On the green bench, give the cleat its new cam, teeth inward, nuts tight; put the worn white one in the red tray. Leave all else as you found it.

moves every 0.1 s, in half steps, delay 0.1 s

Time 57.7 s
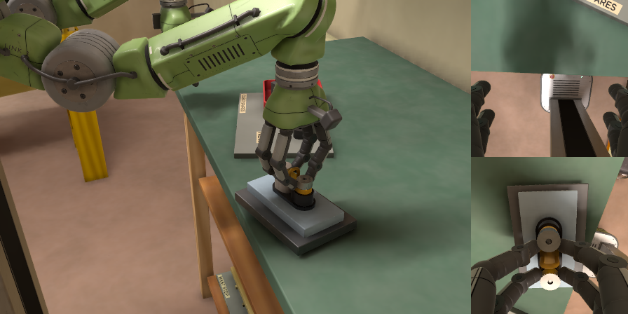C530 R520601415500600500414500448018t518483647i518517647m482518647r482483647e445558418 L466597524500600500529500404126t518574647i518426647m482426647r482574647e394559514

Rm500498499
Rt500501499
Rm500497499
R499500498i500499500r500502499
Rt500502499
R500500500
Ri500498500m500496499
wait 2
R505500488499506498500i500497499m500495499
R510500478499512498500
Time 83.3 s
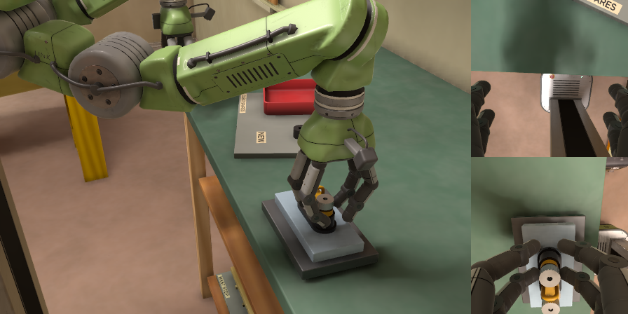C530 R530600390500600500404500474018t519483646i518517647m482519647r482481647e458556410 L466597524500600500529500404126t518574647i518426647m482426647r482574647e394559514

R498484501
R497482502r500504499
R497486502m500497499
Rm500496499
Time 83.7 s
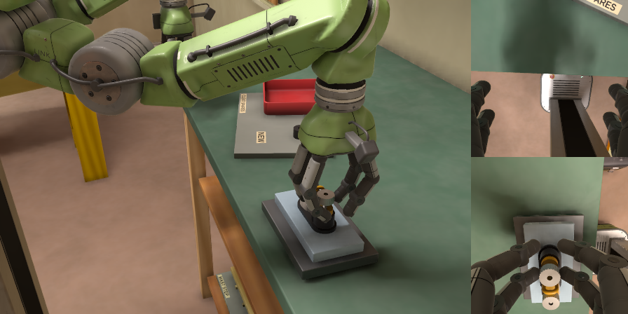C530 R530597390500600500403500474018t519483646i518517647m482519648r482481648e458555410 L466597524500600500529500404126t518574647i518426647m482426647r482574647e394559514

Rm500496498r500504498
Rr500505498
Rm500496498
hold
R509494499m500495498
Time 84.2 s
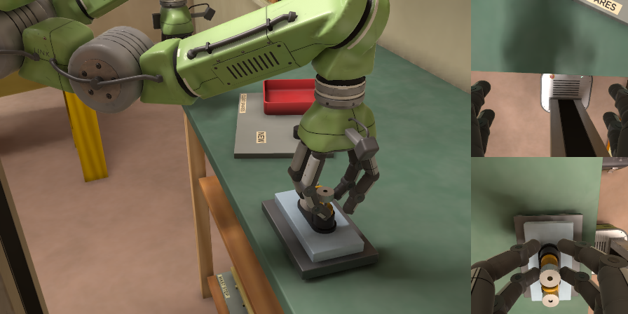C530 R530597390500600500404500474018t519483646i518517647m482518647r482482647e458555410 L466597524500600500529500404126t518574647i518426647m482426647r482574647e394559514

R531486498r500505498
R559486498
R584496497m500495498
R594514494m500494498r500506498e581476485
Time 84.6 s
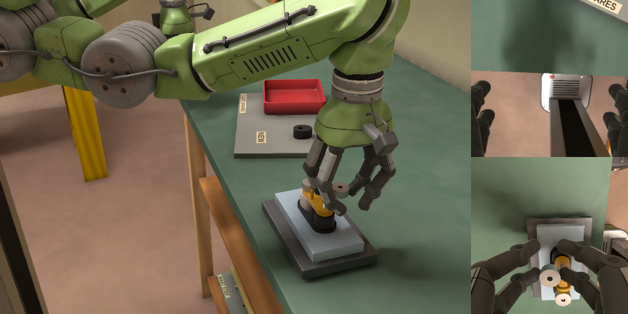C530 R539595390499600500404499474018t519483646i518517647m482518647r482482647e470551408 L466597524500600500529500404126t518574647i518426647m482426647r482574647e394559514

R590534496e575478489
R575554498m500494499
R555568498500498496500
R532568500
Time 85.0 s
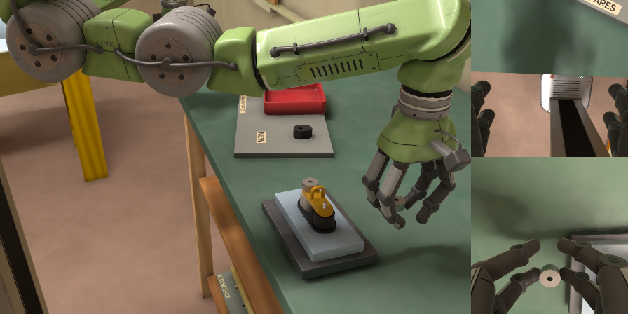C530 R558605389498600501404499473018t519483646i518517647m482518647r482482647e484548406 L466597524500600500529500404126t518574647i518426647m482426647r482574647e393560514

R514560501m500493498
R503544501
R498530501r500507498
R498518501m500493498
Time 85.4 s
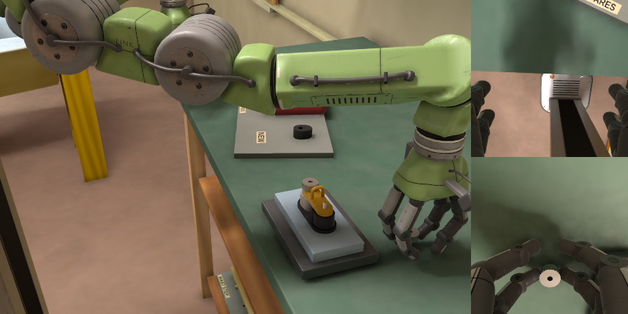C530 R561618389500600501404500473018t519483646i518517647m482518647r482482647e486551406 L466597523500600500529500404126t518574647i518426647m482426647r482574647e393560513

hold
hold
Ri500501500m500493498
hold
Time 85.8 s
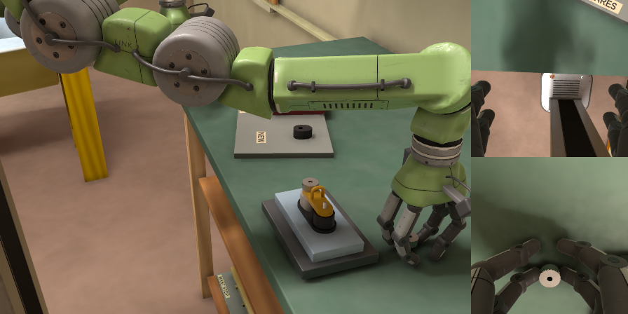C530 R561618389500600500404500473018t519483646i518517647m482518647r482482647e486551406 L466597524500600500529500404126t518574647i518426647m482426647r482574647e394560514

Rt500494500i500508500m500499498r500501498
Rt500493500i500510500m500501498r500498498
Ri500511500m500502499r500497499
Rt499495501i500510501m500502500r500497500
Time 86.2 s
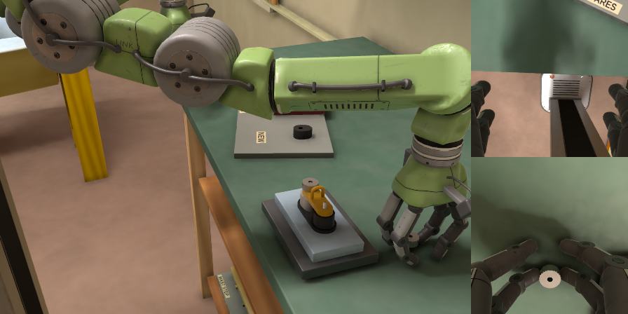C530 R562618389500600500404500473028t519479646i518522645m482520645r482480645e486552406 L466597524500600500529500404126t518574647i518426647m482426647r482574647e394560514

Ri500509501m500503500r500497500
Rt499496501i500507502m500504501r500496501
Rt500496501
Rt500496501m500503501r500498501
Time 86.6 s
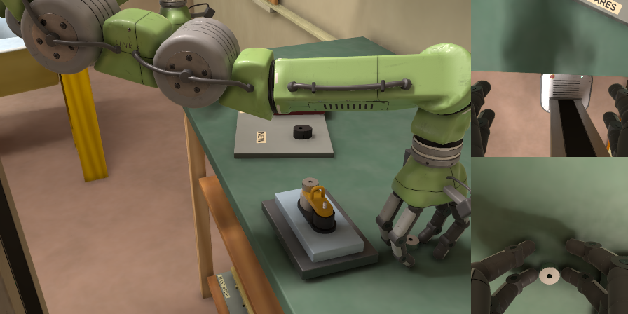C530 R562618389501600500404501473035t518475646i518526646m482522646r482477646e486552406 L466597524500600500529500404126t518574647i518426647m482426647r482574647e394560514

Rt500499501m500501501r500500501
Rt500505499i500496500m500495499r500506499
Rt500509498i500489498m500488497r500512497
R493496500t500515495i500480494m500481493r500519493
R494474501t500511496i500483495m500485495r500515495
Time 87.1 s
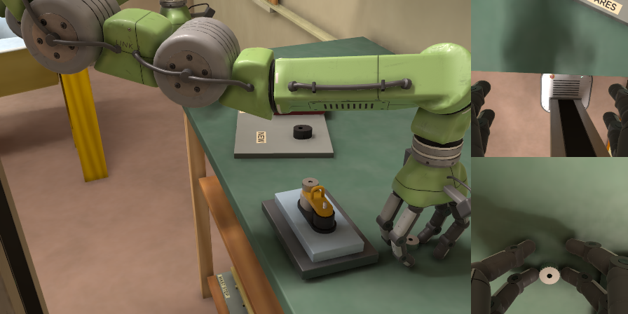C530 R561618389500600500404500473024t518481645i518522645m482518645r482482645e486552406 L466597524500600500529500404126t518574647i518426647m482426647r482574647e394560514

R493450504t500493502i500505503m500506502r500494502
R484438509i500512505m500508502r500493502
R474424515m500509503r500492502
R465412520m500505501r500496501
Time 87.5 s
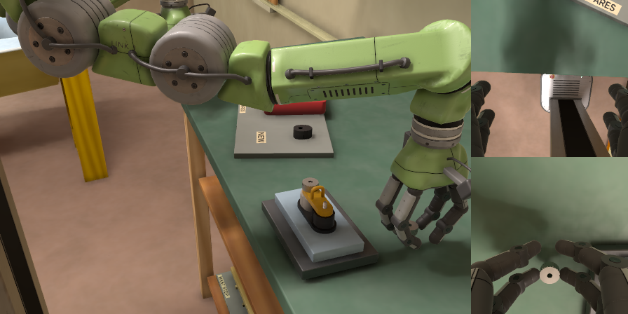C530 R560607390501600500404501473025t518479646i518520646m482522646r482478647e483549407 L466597523500600500529500404126t518574647i518426647m482426647r482574647e393559514

R450418529m500501500r500499500
R431442540m500498499r500501499
R417468549
R411488554r500501500
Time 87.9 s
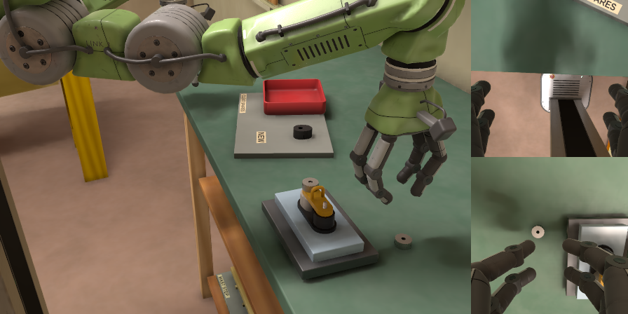C530 R545592398502600500404502473030t518477646i518523647m482524647r482476646e471549411 L466597524500600500529500404126t518574647i518426647m482426647r482574647e394559514

R410500555
R412504552
R427504545
R448502533
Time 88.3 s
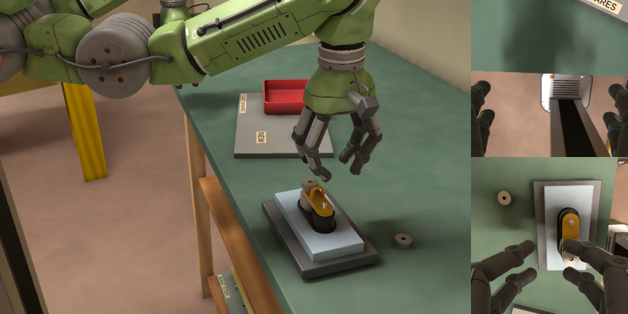C530 R529592408502600500404502473030t518477646i518523647m482523646r482477647e454553417 L466597524500600500529500404126t518574647i518426647m482426647r482574647e394559514

R469502518
R485502506
hold
hold
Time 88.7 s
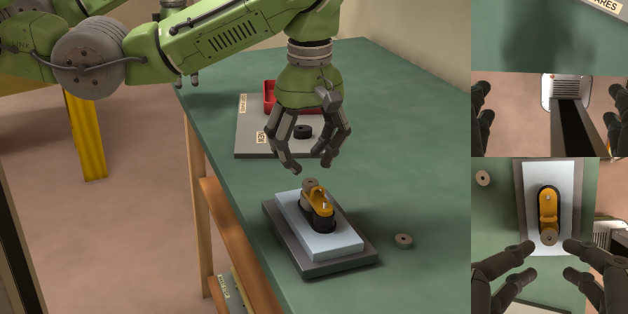C530 R524592412501600500404501473030t518477646i518523647m482523646r482477647e450553417 L466597524500600500529500404126t518574647i518426647m482426647r482574647e394560514

hold
R497516499
R499532498500502500500
R499534498
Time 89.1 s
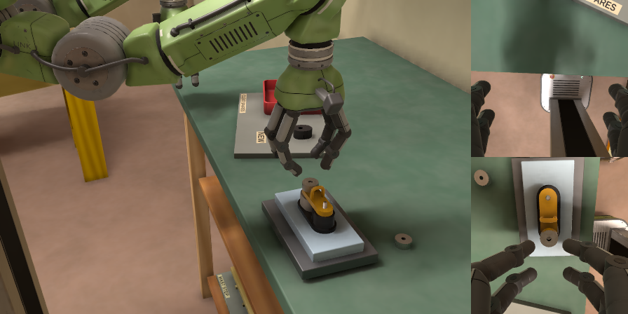C530 R524595411500600500404500473030t518477646i518523647m482523646r482477647e450555417 L466597524500600500529500404126t518574647i518426647m482426647r482574647e394560514

R498526501500500500500
R498514501
hold
hold
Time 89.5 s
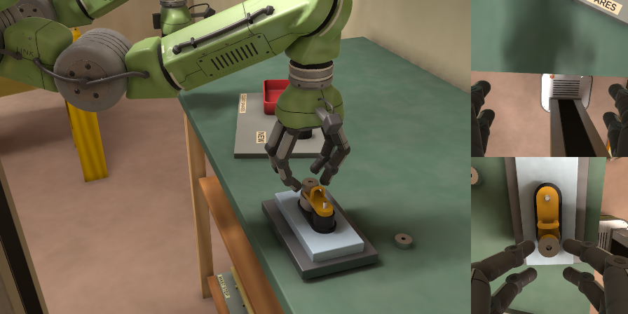C530 R524600411500600500404500473030t518477646i518523647m482523646r482477647e450557417 L466597524500600500529500404126t518574647i518426647m482426647r482574647e394560514

R500500500500520500500
R504502500499540498500
R507502500499548498500
R505500501500548500500
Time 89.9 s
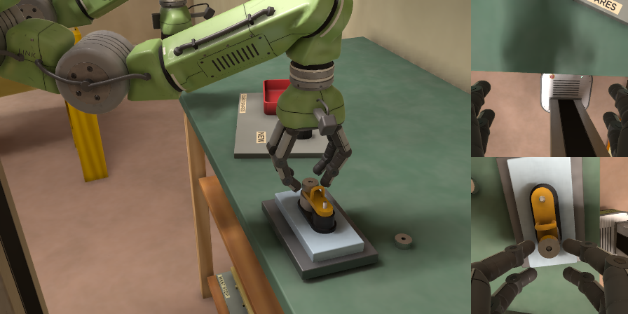C530 R525600411500600500400500492030t518477646i518523647m482523646r482477647e451559417 L466597524500600500529500404126t518574647i518426647m482426647r482574647e394560514

R504498500500548500500
R503498498500544500500
R502498499500528500500
hold
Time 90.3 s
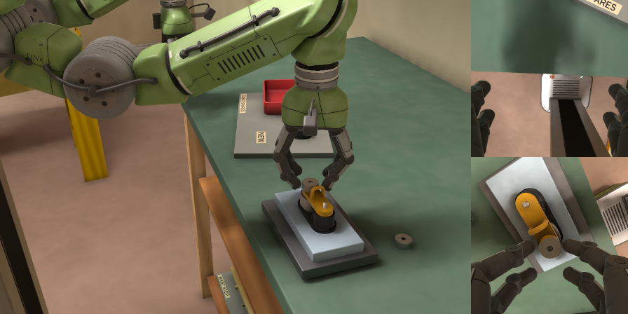C530 R526600411500600500404500527030t518477646i518523647m482523646r482477647e453560417 L466597524500600500529500404126t518574647i518426647m482426647r482574647e394560514

hold
hold
Rt500505500i500495500m500495500r500505500
hold
Rt500505500i500495500r500506500
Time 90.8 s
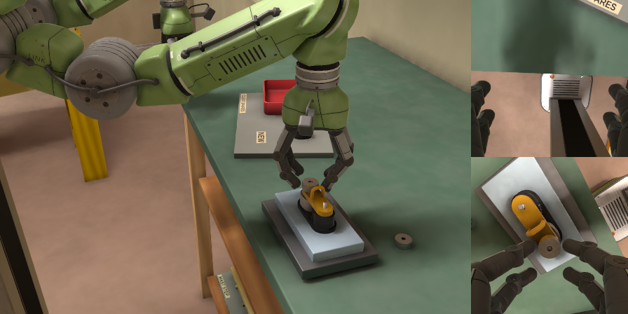C530 R526600411500600500404500528026t518479647i518521647m482522646r482479647e453560417 L466597524500600500529500404126t518574647i518426647m482426647r482574647e394560514

Rt500501500i500499500r500502500
Rt500511496i500483493m500484494r500516493
Rt500519491i500471486m500473487r500527486
Rt500514494i500478491m500482492r500518492
